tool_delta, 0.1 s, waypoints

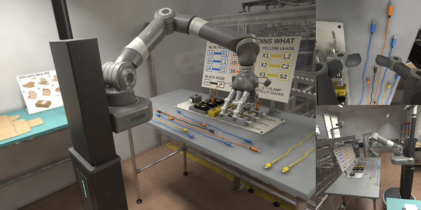R 354 385 943, -1 100 -3, -78 -2 -63, 27, tips 0 -26 157, 30 125 157, 0 24 160, -30 125 156. Base. Camera 521, -3 32 95, 100 8 0

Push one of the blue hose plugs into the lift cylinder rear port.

R523509560501499509499t500500500i500501500m500500500r500500500 B500500500
